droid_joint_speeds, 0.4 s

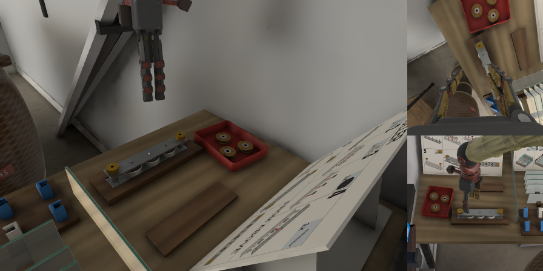R joints -28 4 34 100 0 42 162, 467 237 191, 0 0 -100, 73 -68 0, 69. Torso joints 262. Camera 790 -201 418, -32 76 -56, 91 42 5

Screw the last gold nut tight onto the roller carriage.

done
